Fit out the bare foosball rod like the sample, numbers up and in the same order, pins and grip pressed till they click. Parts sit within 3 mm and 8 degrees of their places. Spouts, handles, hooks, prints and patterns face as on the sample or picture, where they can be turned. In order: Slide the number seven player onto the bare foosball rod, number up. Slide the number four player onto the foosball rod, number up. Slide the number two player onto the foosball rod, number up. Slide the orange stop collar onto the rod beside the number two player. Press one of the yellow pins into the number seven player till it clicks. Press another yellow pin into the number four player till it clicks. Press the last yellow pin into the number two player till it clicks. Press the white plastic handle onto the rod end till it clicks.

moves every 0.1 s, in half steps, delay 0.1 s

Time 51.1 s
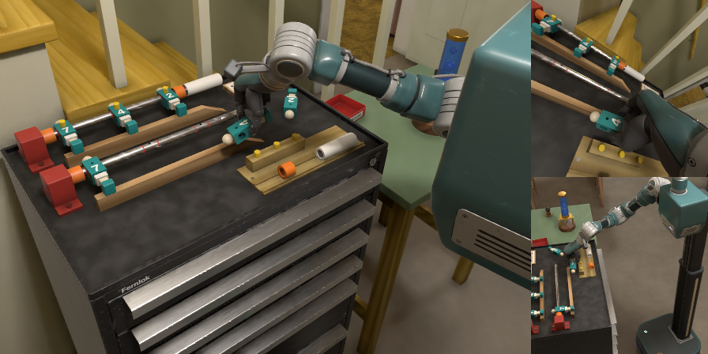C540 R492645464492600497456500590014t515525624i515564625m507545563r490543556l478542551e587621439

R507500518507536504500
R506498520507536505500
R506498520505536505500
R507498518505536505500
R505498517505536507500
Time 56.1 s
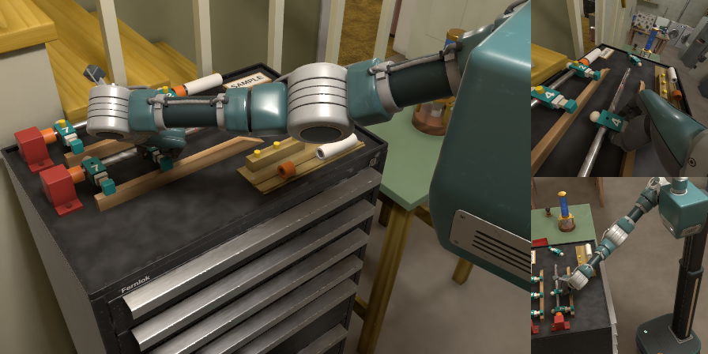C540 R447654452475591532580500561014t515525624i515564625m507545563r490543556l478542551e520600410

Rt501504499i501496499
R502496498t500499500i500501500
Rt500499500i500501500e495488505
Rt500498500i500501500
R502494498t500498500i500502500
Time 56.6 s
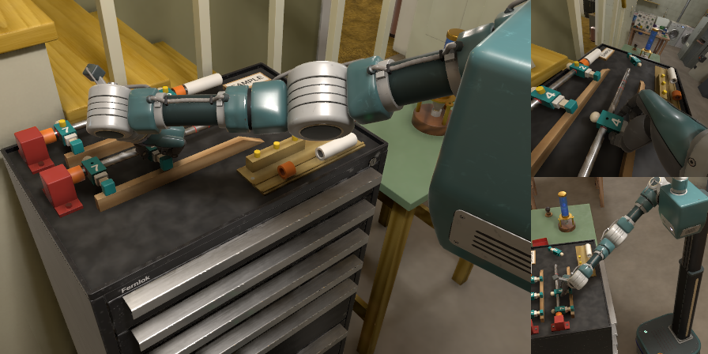C540 R447653452475591532580500561017t515523624i515567626m507545563r490543556l478542551e521599411

R503482496t500495500i500507500m500500502r500499501l500499501e497488514
R502466498500498500500t500490500i500512500m500499506r500499502l500499504e501484527
R511450506501492496500t500490500i500512500r500498506l500499503e514486544
R520442512499486494500m500500506r500499504l501499506e525488560
R528456522498476489500m500500506r500498506e538496565
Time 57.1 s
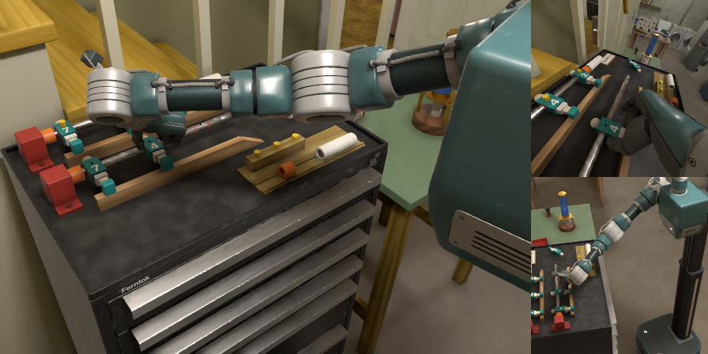C540 R449644453475592531576498565034t515513624i515580626m507544569r490541561l478540555e524597421

R535478529498468487500r500499505l501499504e547506562
R539492530499466485500i500501500r500499503
R539498530498464487500r500500502
R537498530500464488500
R537498532500464490500
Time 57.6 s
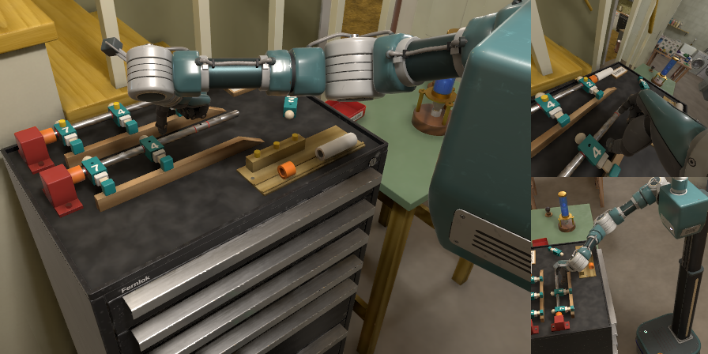C540 R458641461478595523554492584036t515512624i515582626m507544574r490540565l479539559e536599434

R537500530498464489500
R537500530498464489500
R537498532498464491500e560488547
R537496532498464491500e562484545
R537496530498464491500e564490535
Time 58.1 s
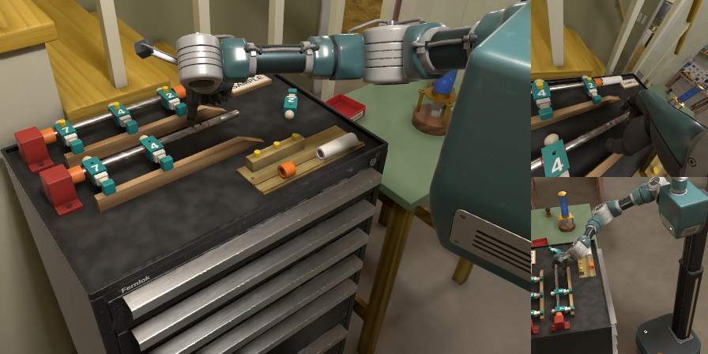C540 R469641471481597513518490598036t515512624i515582626m507544574r490540566l479539559e557598450

R537498530497464493500e566496527
R537498530497464495500e568492528
R537498532497464495500e568484528
R537498532497462495500
R537498530497462495500
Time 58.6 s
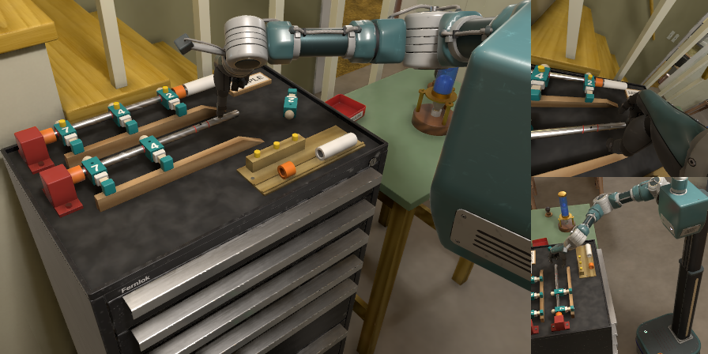C540 R478641479483598505486492599036t515512624i515582626m507544574r490540566l479539559e572596456

R537498530497464495500
R535498529496464497500
R537498532496464497500
R537498532496462499500
R537500530494462499500
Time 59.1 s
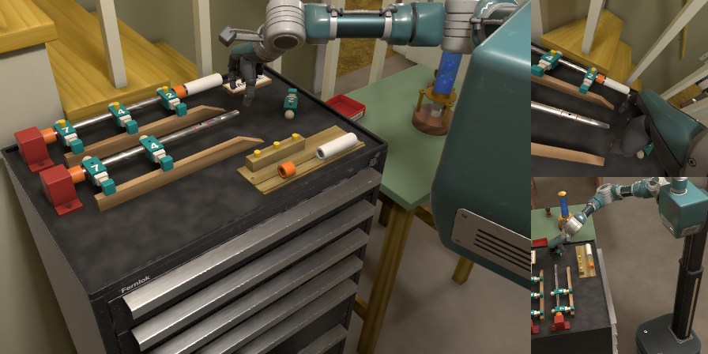C540 R488641488487599497453497588036t515512624i515582626m507544574r490540566l479539559e589590461

R537500530494464499500
R537498532496464499500
R537498530496462501500
R537498530496462501500
R539498532495462503500
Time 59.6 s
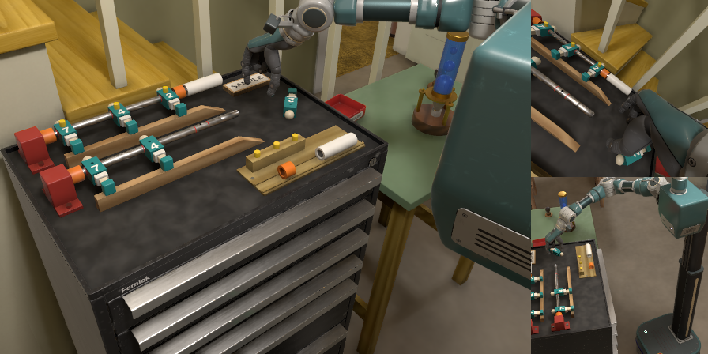C540 R498641496490599487425501566036t515512624i515582626m507544574r490540566l479539559e600584462

R537498530493462503500
R537500530493464503500
R537500530495464503500
R537502530495462505500
R535506527493462505500
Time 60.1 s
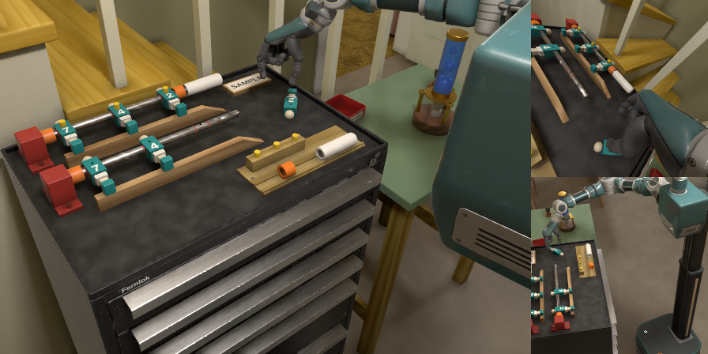C540 R508642506492597479407501538036t515512624i515582626m507544574r490540566l479539559e603583462

R533512527493464505500
R528528522495470505500
R522544514497478505500
R511544504500488502500
R505534497
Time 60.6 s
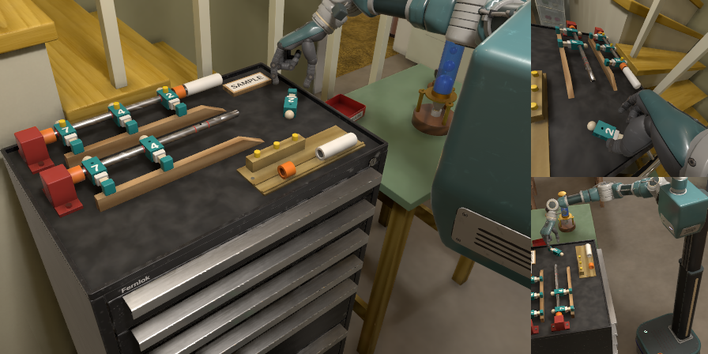C540 R516650513494596472401497511036t515512624i515582626m507544574r490540566l479539559e590589461

R501518494
hold
R501498496500500500500
hold
R501496496
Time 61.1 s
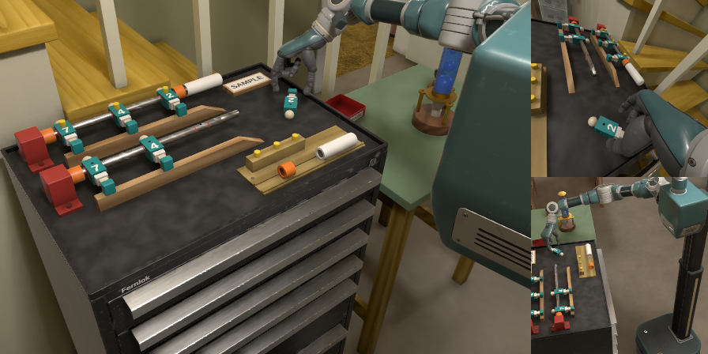C540 R516653513495596472401498511036t515512624i515582626m507544574r490540566l479539559e589590461

hold
hold
hold
R501496494
hold
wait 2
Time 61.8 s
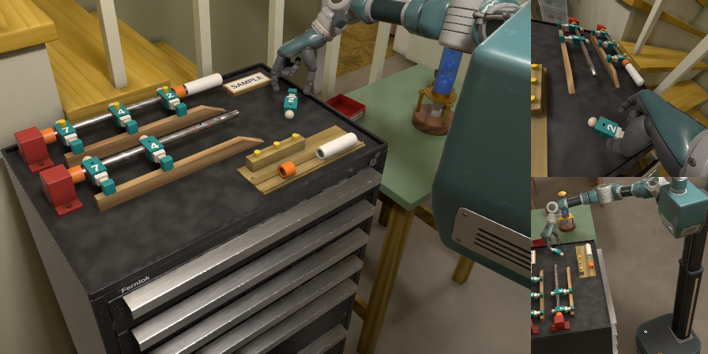C540 R516653513495596472401498511036t515512624i515582626m507544574r490540566l479539559e589590461

R501510494t500505500i500495500
R501520494
R501528494t500505500i500495500
R501528494t500504500i500494500
R501526494t500504500i500494500
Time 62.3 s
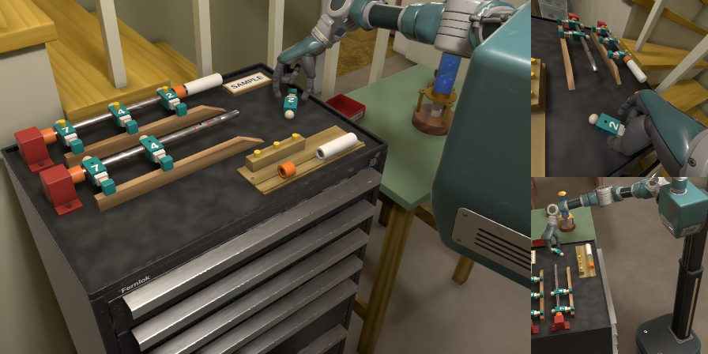C540 R516658512495596472401498511029t515517624i515576626m507544574r490540566l479539559e587592460

R501520496t500504500i500494500
R501510496t500504500i500494500
Rt500504500i500494500
R501498494t500504500i500494500
Rt500505500i500494500
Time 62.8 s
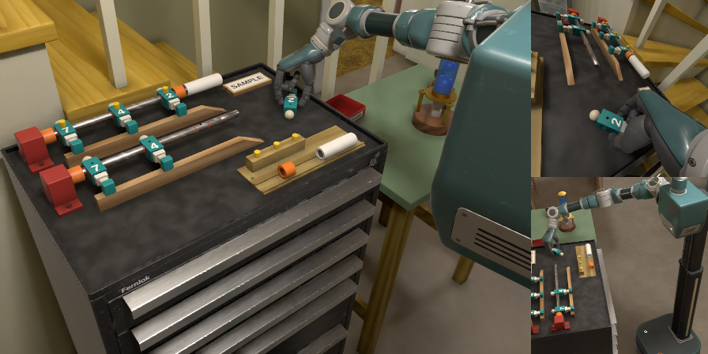C540 R516662513494596472401497511017t515523624i515566626m507544574r490540566l479539559e584593459

Rt500505500
Rt500505499i501494498
Rt501511497i502488496m500500497r500500497l500500498
Rt501516495i503483494
Rt501516496i502485495m500500497r500500497l501500497
Rt501517496i502484495m500500497r500500497
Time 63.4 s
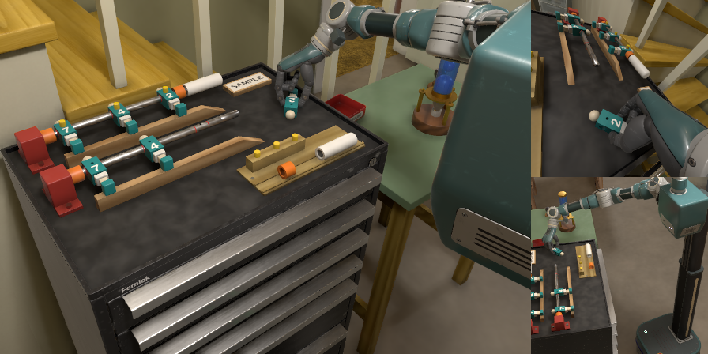C540 R516662513495596472401498511015t515524624i515564625m507544572r490540564l479539558e584593459

R501494494m500500497r500500497l501501497
R501482494m500500497r500500497
R501468494e515482507
R500460492503512496500m500500497r500501497l500500498
R496458489505524495500
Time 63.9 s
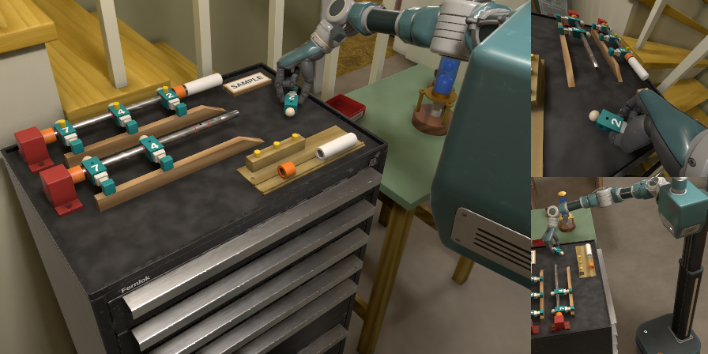C540 R516658512495596472401498512014t515525624i515564625m507544567r491540560l479540554e590590461

R493472482505532493500m500500497l500500498
R491486482505536493500
R487494481505536495500m500501498r499501499l500501499
R487496483505536495500
R489498484505536495500
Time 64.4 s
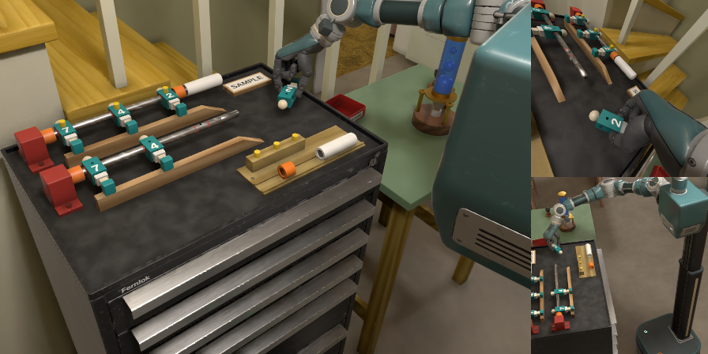C540 R514653509493597478408502539014t515525624i515564625m507544564r490541557l479540552e602587461

R491496484505538497500r500501499l500501499
R491496482505538497500
R491496482505538495500
R491498484505538495500
R491498484505538497500
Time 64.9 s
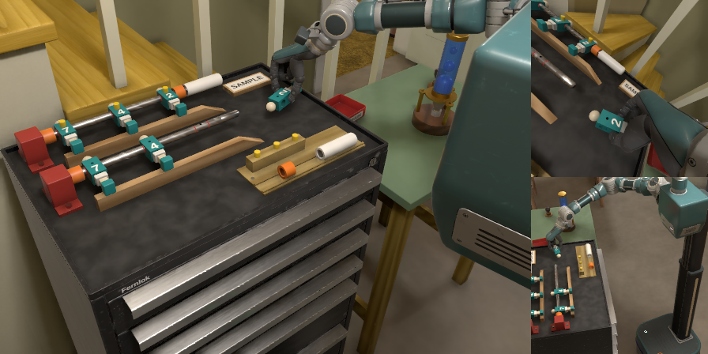C540 R511653506492599486427504568015t515525624i515564625m507545563r490542556l478542551e606583461

R491498484504538499500
R491496484504538499500
R489496484504538499500
R489496484504538499500
R491498484504538501500e476512499
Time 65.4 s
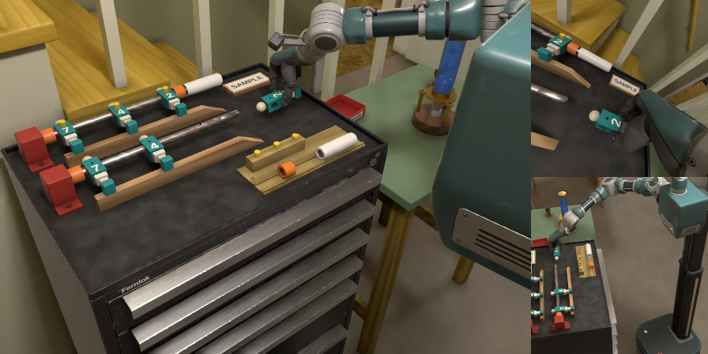C540 R508653503490599493455502589015t515525624i515564625m507545563r490542556l478542551e603586461

R491498484504538501500e474512499
R491498484504536501500e470514498
R489498482504536501500
R491498482504538503500
R491498484504538503500
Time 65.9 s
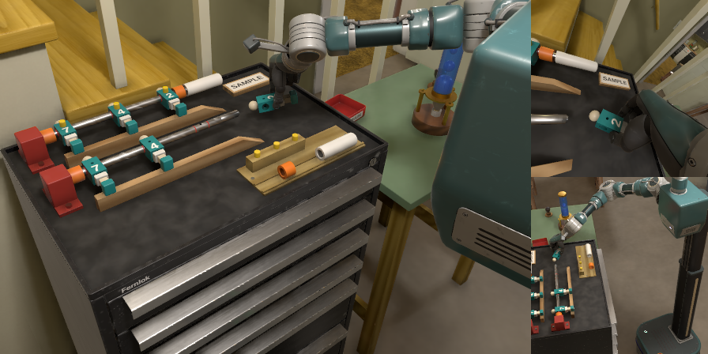C540 R506653499488599501488498599015t515525624i515564625m507545563r490542556l478542551e596590461

R491498484504536503500
R491498484504536503500
R491498484504538503500
R489498484503538505500
R489498484503536505500e459512492
